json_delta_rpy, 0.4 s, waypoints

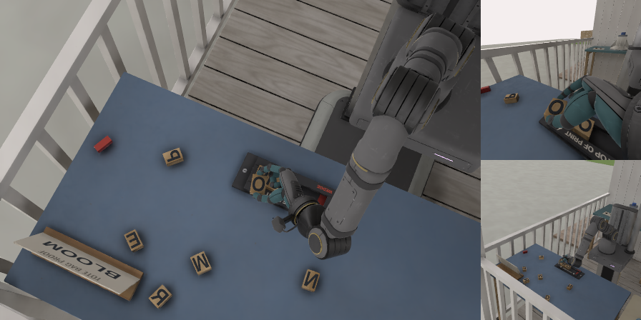R 392 -219 93, 13 -74 -66, -97 -25 8, 23, tips 13 14 104, 13 61 105, 6 38 52. Base. Camera 719 -105 1301, -28 -14 -95, -42 91 -1

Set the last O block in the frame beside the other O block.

{"arm": {"position": {"x": -34.7, "y": 76.9, "z": -25.3}, "rotation": {"roll": 0.0, "pitch": 1.2, "yaw": -13.6}, "grip": 0.10, "thumb": {"thumb_x": 0.1, "thumb_y": 11.3, "thumb_z": -1.9}, "index": {"index_x": 0.4, "index_y": -11.9, "index_z": -2.9}, "middle": {"middle_x": 0.0, "middle_y": 0.0, "middle_z": -0.1}}}
